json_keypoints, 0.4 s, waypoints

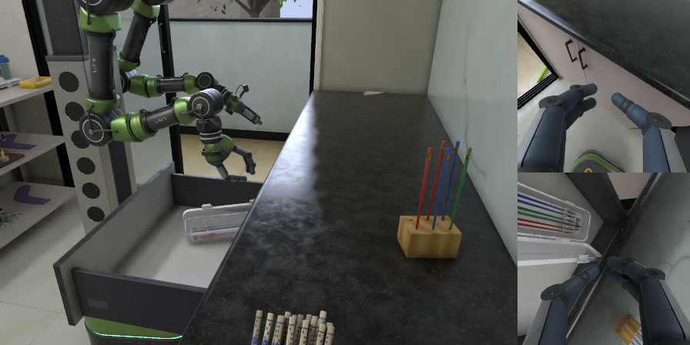R 427 -245 232, 61 28 -74, 57 49 65, 12, tips 0 -15 145, 12 14 146, -12 14 147. L 420 218 247, 69 32 -64, 42 -91 0, 20, tips 0 20 145, 12 -18 147, -12 -18 147. Base. Camera 557 -1309 727, -8 91 -42, 100 8 -1
{"right": {"points": [354.0, -278.1, 320.9, 417.8, -252.6, 221.2, 436.1, -236.9, 242.0], "thumb": [0.0, -14.9, 145.4], "index": [11.5, 13.8, 146.4], "middle": [-11.5, 14.2, 146.5]}, "left": {"points": [336.6, 179.2, 324.9, 428.2, 199.8, 247.5, 411.2, 236.3, 247.5], "thumb": [0.0, 19.5, 145.0], "index": [11.5, -17.7, 146.9], "middle": [-11.5, -17.8, 146.8]}, "base": [0.0, 0.0, 0.000]}

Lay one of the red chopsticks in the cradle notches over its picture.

{"right": {"points": [423.5, -338.2, 342.4, 527.7, -319.8, 283.7, 538.9, -316.7, 312.8], "thumb": [0.0, -15.0, 145.4], "index": [11.5, 12.5, 146.2], "middle": [-11.5, 12.9, 146.3]}, "left": {"points": [337.1, 178.4, 324.3, 428.5, 199.3, 246.8, 411.8, 235.3, 247.0], "thumb": [0.0, 19.6, 145.0], "index": [11.5, -17.6, 147.0], "middle": [-11.5, -17.7, 146.8]}, "base": [0.0, -0.2, 0.000]}
